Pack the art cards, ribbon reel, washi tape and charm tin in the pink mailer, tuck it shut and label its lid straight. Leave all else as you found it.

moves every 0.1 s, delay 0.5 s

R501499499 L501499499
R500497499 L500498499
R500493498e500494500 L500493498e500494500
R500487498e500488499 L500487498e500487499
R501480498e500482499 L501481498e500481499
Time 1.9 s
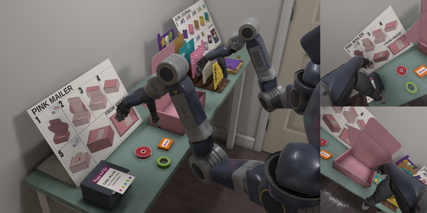C534 R551651538500600500412500547096t515488623i521606624m504606625r487607622l472604602e610667519 L482644455500600500589500453096t515512623i521394624m504394625r487393622l472396602e533661422

R501475498e499477501 L501476498e499477500
R501472499e498474503 L501472499e498474502
R500475499e498476502 L501475499e499476502
R500478499e499479500 L500478499e500479500
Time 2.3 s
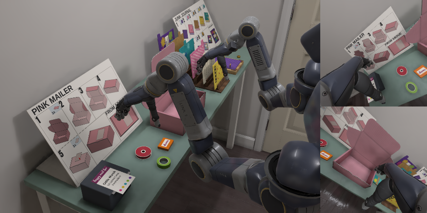C534 R551648538500600500412500547096t515488623i521606624m504606625r487607622l472604602e610664519 L482641455500600500589500454096t515512623i521394624m504394625r487393622l472396602e533658422

R500479498e500480499 L500479498e500480500
R501479498e500480500 L501479498e500480500
R501480498e500481500 L501481498e500482500
R501480499e500481500 L501481499e500481500
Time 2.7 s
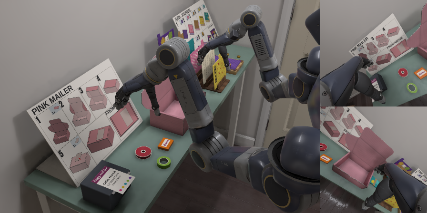C534 R551637538500600500412500547096t515488623i521606624m504606625r487607622l472604602e610653520 L482630455500600500589500454096t515512623i521394624m504394625r487393622l472396602e532647423

R500480499e500481500 L500480499e500481500
R500480499e500481499 L500480499e500481500
R501480498e500481499 L501480498e500481499
R501479498e500480499 L501480498e500480500
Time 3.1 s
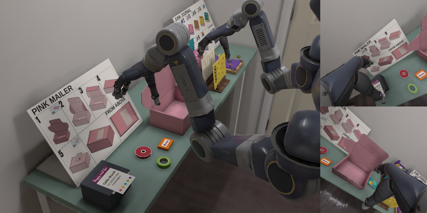C534 R551628538500600500412500547096t515488623i521606624m504606625r487607622l472604602e610644520 L482621455500600500589500454096t515512623i521394624m504394625r487393622l472396602e532638423

R501478498e499479500 L501479498e500479500
R500480499e500481499 L501480498e500481500
R500485499e502485497 L500485498e502485498
R501492498e502492497 L500492499e502491498
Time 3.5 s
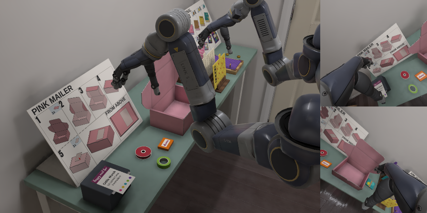C534 R551620538500600500412500547096t515488623i521606624m504606625r487607622l472604602e610636520 L482613455500600500589500453096t515512623i521394624m504394625r487393622l472396602e532630423

R501497498
hold
hold
hold
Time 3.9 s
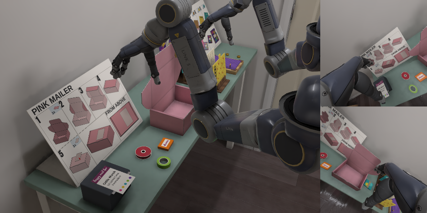C534 R551612538500600500412500547096t515488623i521606624m504606625r487607622l472604602e610627519 L482605455500600500589500454096t515512623i521394624m504394625r487393622l472396602e533621422

hold
B500498500
B501491500
B501482499
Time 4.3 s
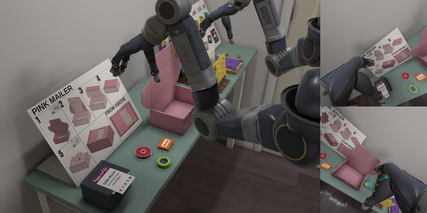C534 R551611538500600500412500547096t515488623i521606624m504606625r487607622l472604602e610627519 L482604455500600500589500453096t515512623i521394624m504394625r487393622l472396602e533621422

B501473498
B502465498
B503457498
B503451498
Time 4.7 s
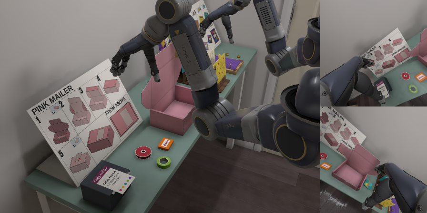C534 R552611538500600500412500547096t515488623i521606624m504606625r487607622l472604602e611627520 L482604455500600500589500454096t515512623i521394624m504394625r487393622l472396602e534621424

B503446498
B504443497
B504442497
B503442497
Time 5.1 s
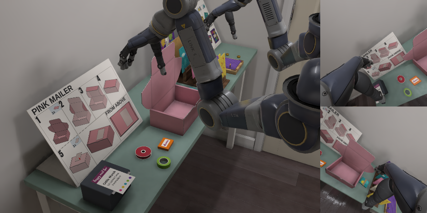C534 R559611553500600500412500547096t515488623i521606624m504606625r487607622l472604602e618627534 L489604470500600500588500453096t515512623i521394624m504394625r487393622l472396602e540621438

B503443497
B503445497
B503450498
B503456498
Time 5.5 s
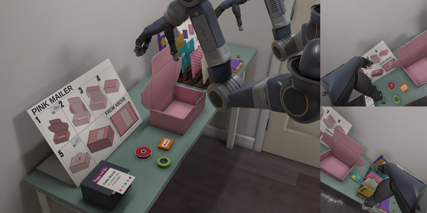C534 R570611576500600500412500548096t515488623i521606624m504606625r487607622l472604602e629627556 L500604494500600500588500452096t515512623i521394624m504394625r487393622l472396602e550621461

B503463498
B502471499
B501479499
B500488499
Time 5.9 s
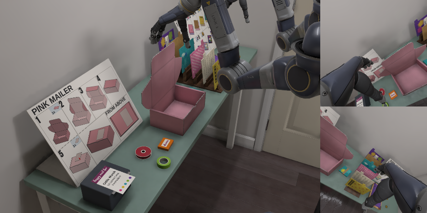C534 R582611599500600500413500549096t515488623i521606624m504606625r487607622l472604602e640627578 L511604517500600500588500452096t515512623i521394624m504394625r487393622l472396602e561621483

hold
hold
hold
hold
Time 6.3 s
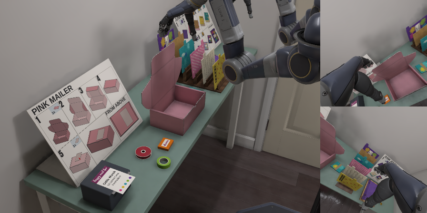C534 R588611611500600500413500549096t515488623i521606624m504606625r487607622l472604602e646627590 L517604530500600500587500451096t515512623i521394624m504394625r487393622l472396602e566621496

hold
hold
hold
hold
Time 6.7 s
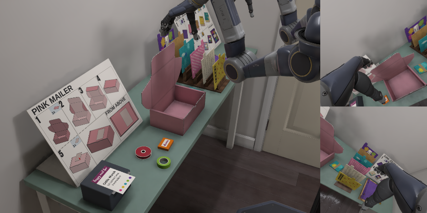C534 R589611611500600500413500549096t515488623i521606624m504606625r487607622l472604602e647627591 L517604530500600500587500451096t515512623i521394624m504394625r487393622l472396602e567621496

hold
hold
hold
Li501500500r500507501l500501500
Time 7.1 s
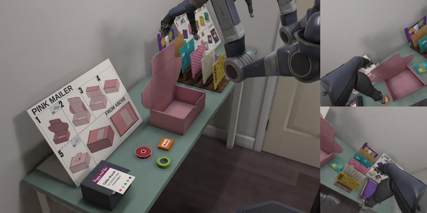C534 R589611612500600500413500549096t515488623i521606624m504606625r487607622l472604602e647627591 L518604531500600500587500451096t515512623i521394624m504394625r487393622l472396602e567621497

Li502500500m501500500r500533498l502518507
Lm502500500r502562474l505549500
Li502500500r502556453l507563475
Lr503533451l505546453
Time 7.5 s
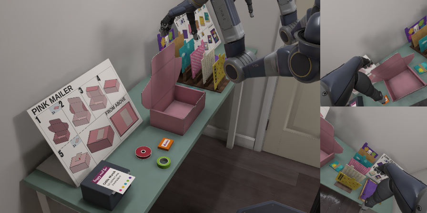C534 R589611611500600500413500549096t515488623i521606624m504606625r487607622l472604602e647627591 L517604530500600500587500451096t515512623i521394624m504394625r487393622l472396602e567621497

Lr502508471l503518460
Ll500501479
Ll501500496
Lr500499496l501499496
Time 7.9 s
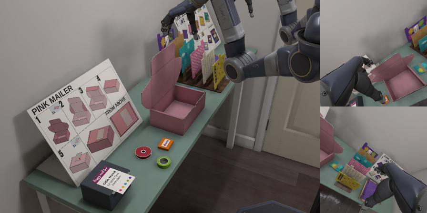C534 R589611611500600500413500549096t515488623i521606624m504606625r487607622l472604602e647627591 L517604530500600500587500451096t515512623i523394624m506394625r488453599l476444603e567621497

Ri501500500r500494501l500499500
Ri502500500m501500500r500467498l502482507 Lr500500498l500500499
Rm502500500r502438474l505451500 Lr500500499l500500499
Ri502500500r502444453l507437475
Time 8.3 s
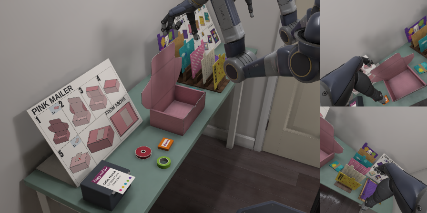C534 R589611611500600500413500549096t515488623i521606624m504606625r487607622l472604602e647627591 L517604530500600500587500451096t515512623i524395624m506394625r490461570l478462562e567621497

Rr503467451l505454453
Rr502492471l503482460
Rl500499479 Ll500500501
Rl501500496
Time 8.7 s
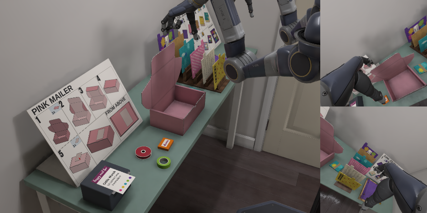C534 R589611611500600500413500549096t515488623i523605624m505606625r487572619l473584609e647627591 L517604530500600500587500451096t515512623i524395624m506394625r490460567l479461560e567621497

R499502497t500507501i500492501m500493500r500501496l501501496 L498501497t500499500m500501500
R495507493t500512501m500488500e506502499 L493505495
R488514487501500500500t500508501i500493501l500501498e513504498 L483512491
R481524480502500500500t500505500i500496500m500495500e516506495 L472520486500500501500
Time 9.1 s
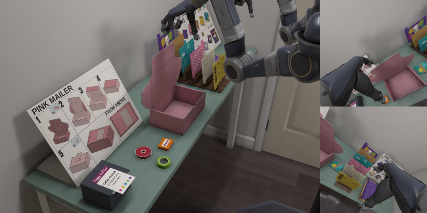C534 R589611611500600500413500549096t515488623i524605624m506606625r490539570l478538563e647627591 L517604530500600500587500451096t515512623i524395624m506394625r490460566l479461559e567621497

R475532473502500500500t500504500r500500499e511510492 L465526482
R473535470502501500500t500509501i500495500m500497500r500500498l500500498e500517488 L463530479500499501500
R472536469t500501500i500499500m500499500r500500499l501500500e491521485 L465534477
R471535469502500500500t500498500l500500501e488520483 L470536475501500501500
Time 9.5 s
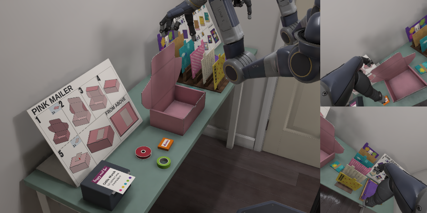C534 R586615609500600500413500549084t515498624i524597625m506596625r490540567l479539559e650628591 L514607529500600500587500451096t515511623i524395624m506395625r490460566l479461560e566622495

R472535469503500500500r500500501l500500501e487518483 L475538473
R473535468503501500500e487517484 L481540471500500501500
R472536469502501499500e486515485 L485542469
R472538472503501499500 L488543469
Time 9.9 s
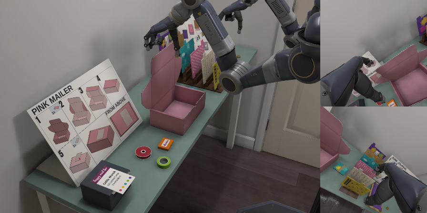C534 R574630597501600503413499550075t515504625i524593626m506593625r490540565l479539559e651634586 L498620521499600499588500452096t515511623i524395624m506395625r490460566l479461560e562630488

R472540476504502499500e485515480 L490543469
R473543481504502498500 L492543468
R474545488503503498500 L494543468
R477547499502504499500 L496543468
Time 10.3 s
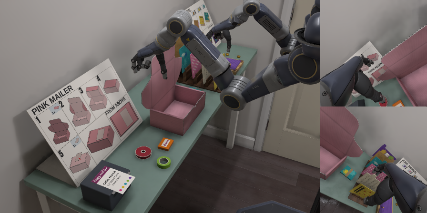C534 R561646585502600506414498551079t515500624i524594626m506594625r490540566l479539560e645642579 L488638509498600499587501452096t515511623i524395624m506395625r490460566l479461560e563640478

R481546506501505500500 L496543467501500500500
R485541509501504500500e496503495 L496543467
R489531508e497501499 L497540471
R494518506e499500499 L498536479
